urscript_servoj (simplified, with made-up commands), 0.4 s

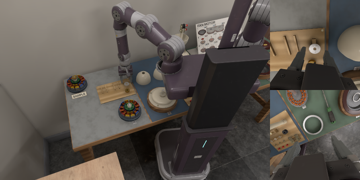R joints 40 -3 40 127 0 17 -40, 233 -333 247, 0 0 -100, 0 -100 0, 94. L joints 45 65 4 115 -3 -4 -42, 289 414 49, 1 0 -100, 1 -100 0, 54. Torso joints 812. Base. Camera -665 403 967, 68 -3 -73, -8 -100 -3
right: servoj([0.6978, -0.0596, 0.6934, 2.2088, 0.0004, 0.3005, -0.6981])
right: rq_move(0)
left: servoj([0.7817, 1.1349, 0.0668, 2.0125, -0.0506, -0.0770, -0.7259])
left: rq_move(109)
set_torso([0.812])
set_base([0.000, 0.000, 0.0000])

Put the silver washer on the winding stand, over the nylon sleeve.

left: servoj([0.7834, 1.1936, 0.0774, 1.9611, -0.0409, -0.0959, -0.7369])
set_base([0.000, 0.000, 0.0004])
